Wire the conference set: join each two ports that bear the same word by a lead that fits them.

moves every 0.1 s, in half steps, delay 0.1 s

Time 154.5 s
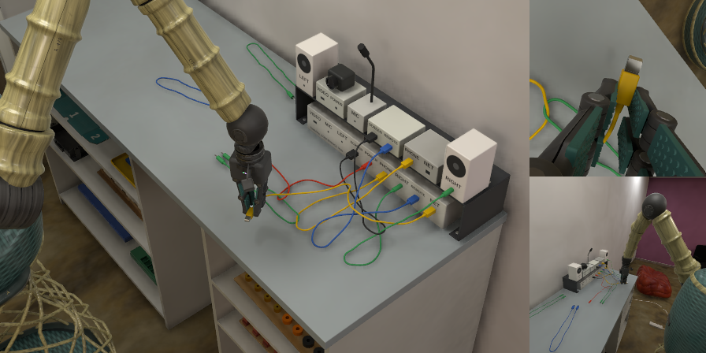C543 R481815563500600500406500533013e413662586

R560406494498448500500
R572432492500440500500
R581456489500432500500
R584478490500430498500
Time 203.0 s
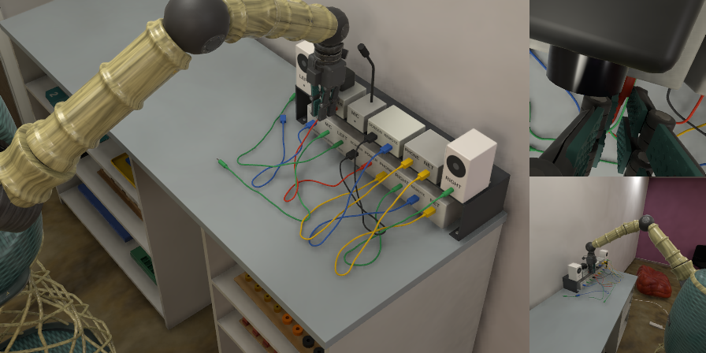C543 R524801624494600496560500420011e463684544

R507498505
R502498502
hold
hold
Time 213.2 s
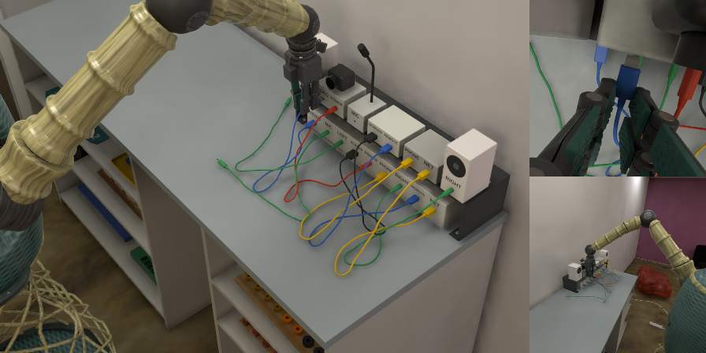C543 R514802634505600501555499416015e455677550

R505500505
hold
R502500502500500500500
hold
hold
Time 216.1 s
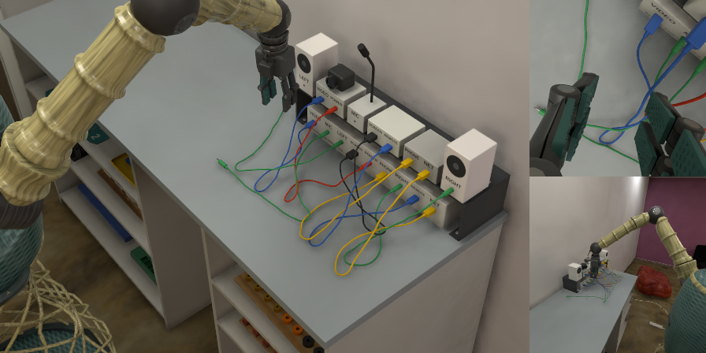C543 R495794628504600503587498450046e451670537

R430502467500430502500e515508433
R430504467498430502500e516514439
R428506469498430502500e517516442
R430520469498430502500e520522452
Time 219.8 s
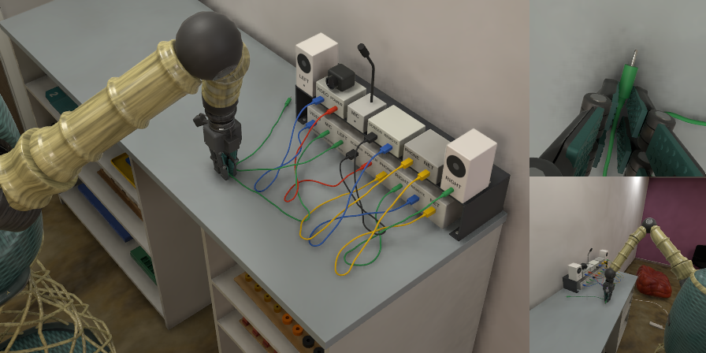C543 R461835613497600504581500559011e468688530

hold
hold
R500484500
R502462500e495488470
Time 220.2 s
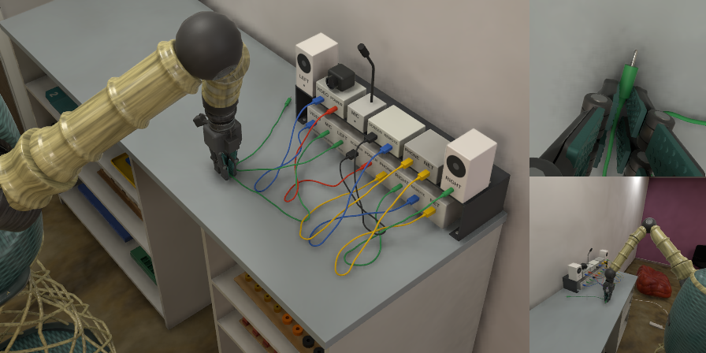C543 R461835613497600504581500559010e468688530

R510434500500506500500e490480451
R520412499500512500500e482472440
R530394497500516500500
R538388496500520502500
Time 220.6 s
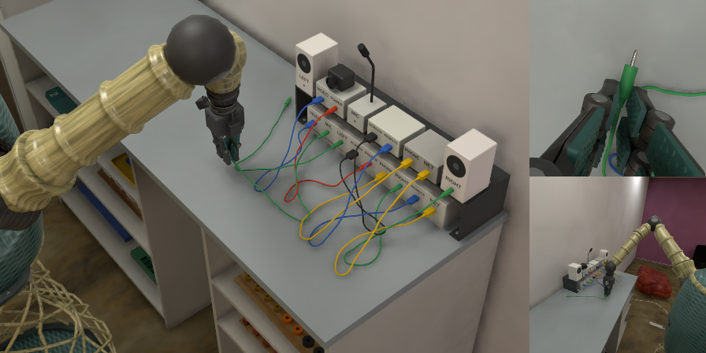C543 R464819612498600505584500554010e465684521

R554394493500532502500
R569408489500544500500e475476449
R587436484502558500500
R598464480502568502500
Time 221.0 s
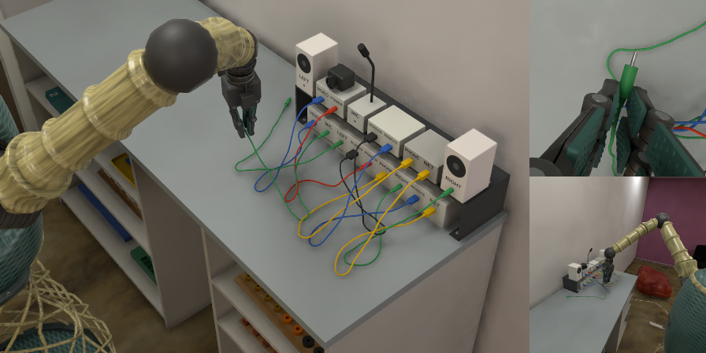C543 R477798610498600506596500529010e459677507

R602484479502572500500
R600496479502574498500
R598502482502574498500e495492521
R598502482502572498500
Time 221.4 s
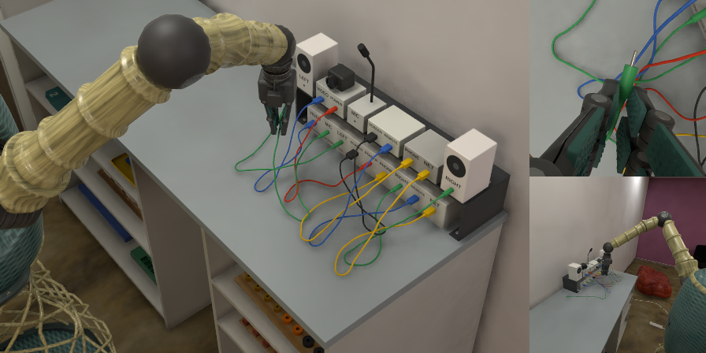C543 R499795605501600508597501475010e456674506

R597508484502568498500
R590514491502564498500
R580524505502554498500
R571528515501544496500e517518556
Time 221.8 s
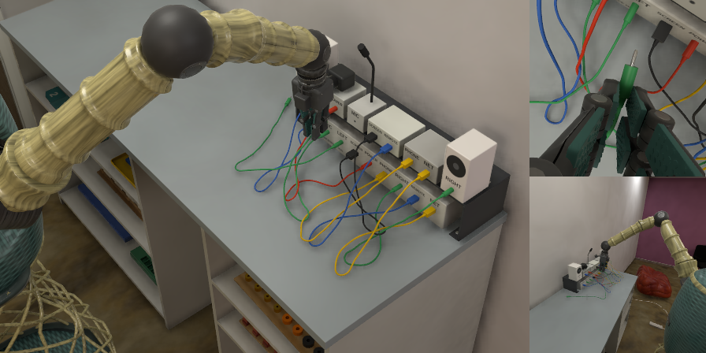C543 R520797602506600508573501431010e457674513

R552530518500528498500
R529524516500514498500
R510514511500506498500
R501502504
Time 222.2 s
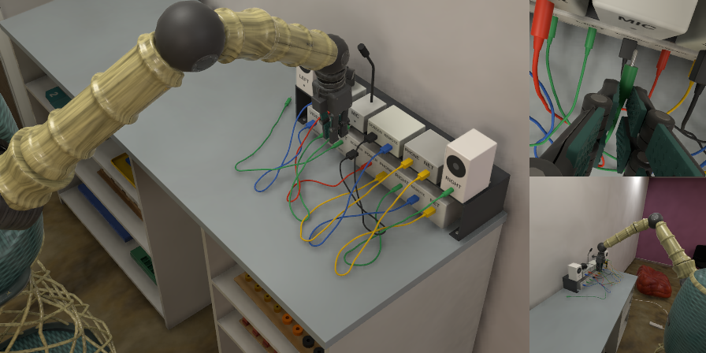C543 R530803605508599506559500419010e461679523

hold
hold
R499502506
R500500510502500500500
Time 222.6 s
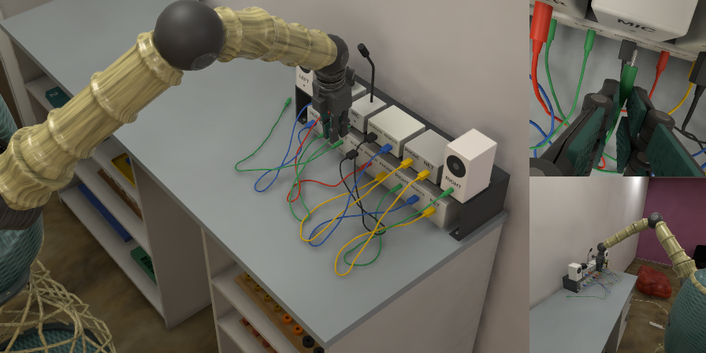C543 R530803606508599506558500419010e461679524

R500500512
R500500510500502500500
R503500508
R505500507500500500500
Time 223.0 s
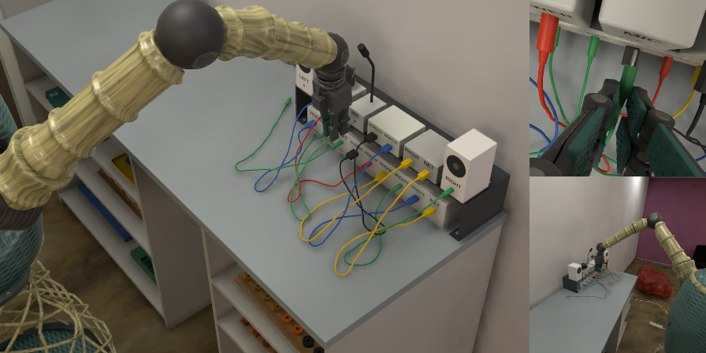C543 R530803608508599507558501418010e461679526

R507498507
R509498507
hold
hold
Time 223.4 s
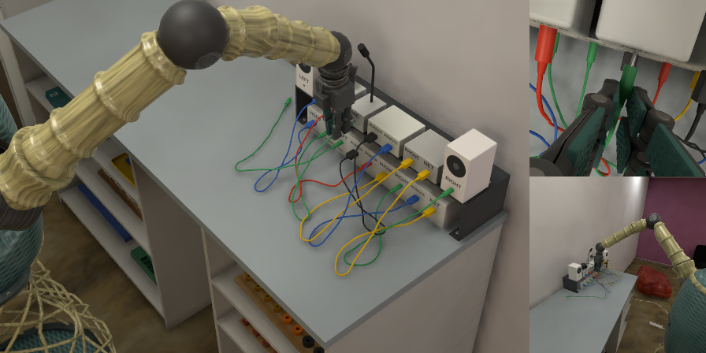C543 R532803609508599507558501419010e462680527

hold
R505496505
R510494509
R512494510
R514496512
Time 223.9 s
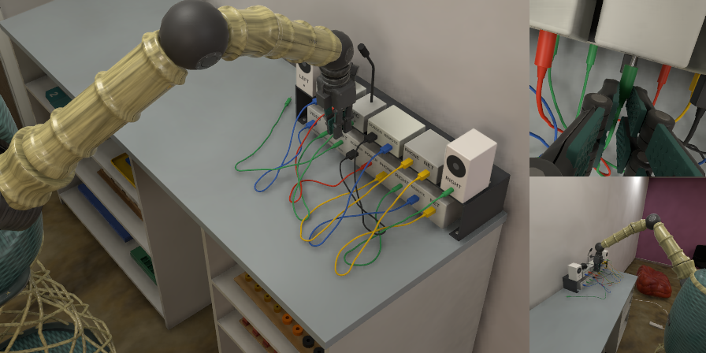C543 R532803610508600506558501419010e463681528

R514496512
R516496514
hold
hold
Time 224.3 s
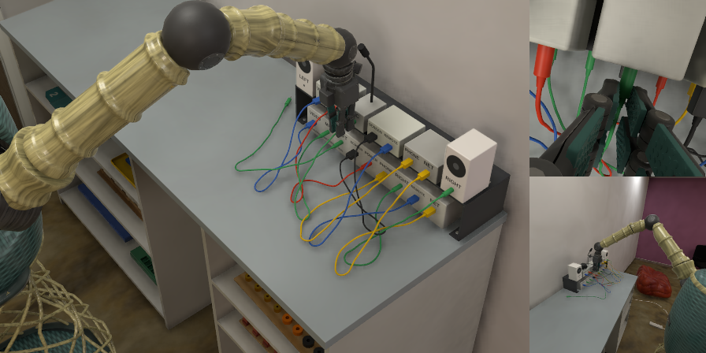C543 R534803611507600506558501419010e464682529

R507498505
R502498502
hold
hold
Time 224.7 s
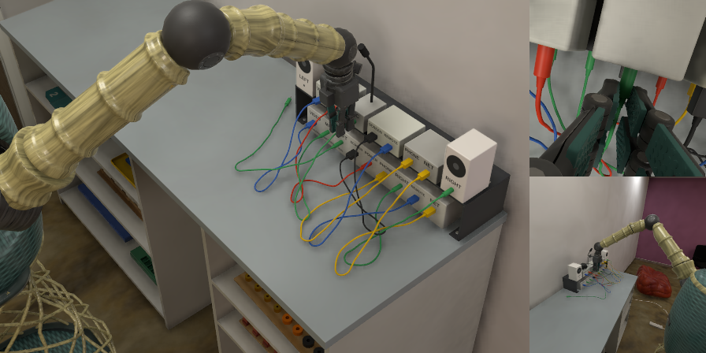C543 R534803611507600506558501419010e463682529

hold
R503496504502500498526
hold
hold
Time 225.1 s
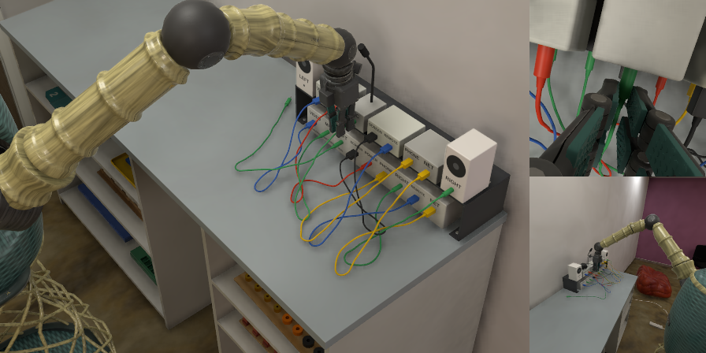C543 R534803611508600506558501419016e463682529

hold
R498498498
R491486493
R480472491
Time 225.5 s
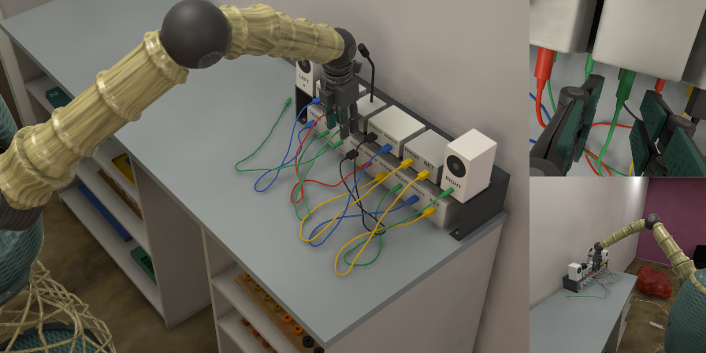C543 R534802611508599507558501419036e463681529

R453460498500496500500e476468478
R429460512498490500500e467462485
R413474541496486499500e468464515
R408490568496482499500e471474543
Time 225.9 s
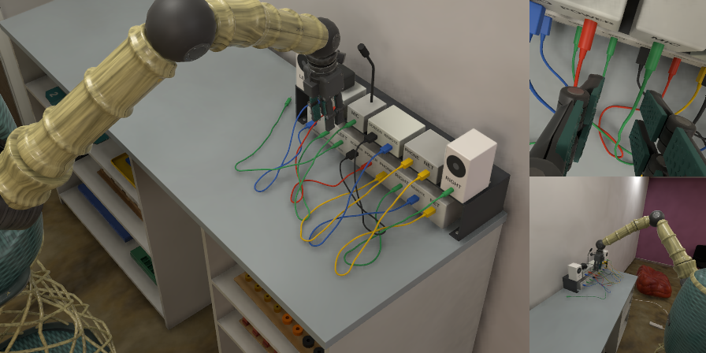C543 R523795612508599507562500421036e458675525

R408500582496478501500e475480557
R408502582496478501500e478488560
R410500582496478501500e478490562
R412502583496478499500e477494567
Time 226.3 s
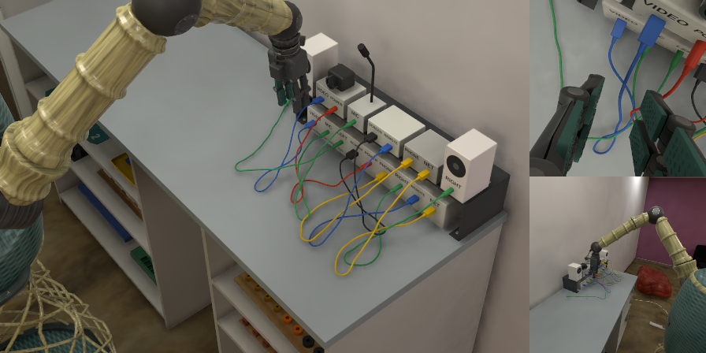C543 R503794629508600505573497432036e452670537

R424502594496478499500e481502572
R442502603496476499500e488514577
R477502609496476499500
R512506611498478500500
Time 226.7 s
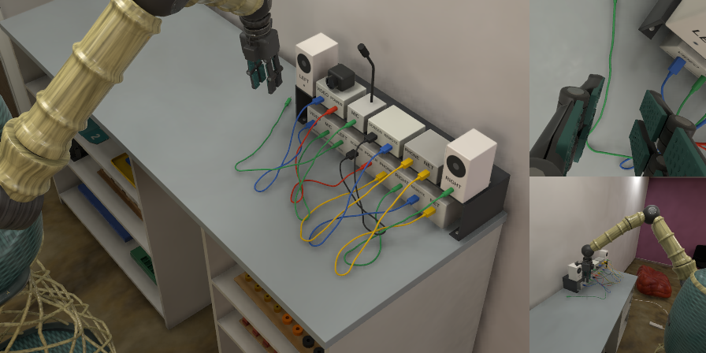C543 R489794651509600502584494446036e447670553

R540522605498482500500
R553544591500484498500
R545576562500488498500e532578562
R526600534500490498500e530572548
